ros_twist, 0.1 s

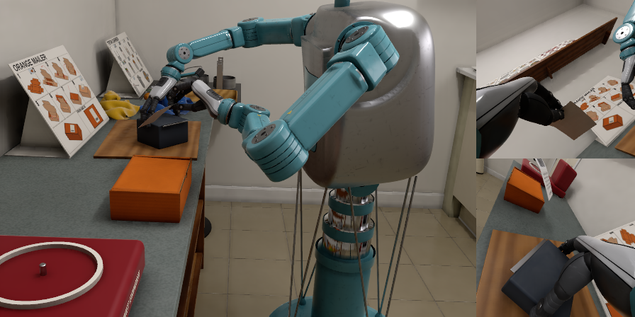R 545 -257 877, -5 6 -100, 67 74 1, 96, tips 15 -21 119, 21 112 121, 5 110 123. L 491 3 996, 82 -39 -43, -39 18 -90, 0, tips 15 -43 124, 21 -53 126, 4 -54 125. Base. Camera 423 1317 1317, -7 -94 -33, -100 6 4

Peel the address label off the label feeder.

right_twist: {linear: {x: 0.000, y: 0.000, z: 0.000}, angular: {x: 0.00, y: 0.00, z: 0.00}}
right_gripper: {position: 0.096}
right_thumb: {thumb_x: 0.000, thumb_y: 0.000, thumb_z: 0.000}
right_index: {index_x: 0.000, index_y: 0.000, index_z: 0.000}
right_middle: {middle_x: 0.000, middle_y: 0.000, middle_z: 0.000}
left_twist: {linear: {x: 0.020, y: 0.229, z: -0.010}, angular: {x: -0.01, y: -0.03, z: 0.46}}
left_gripper: {position: 0.000}
left_thumb: {thumb_x: 0.000, thumb_y: 0.000, thumb_z: 0.000}
left_index: {index_x: 0.000, index_y: 0.000, index_z: 0.000}
left_middle: {middle_x: 0.000, middle_y: 0.000, middle_z: 0.000}
cmd_vel: {linear: {x: 0.000, y: 0.000}, angular: {z: 0.00}}
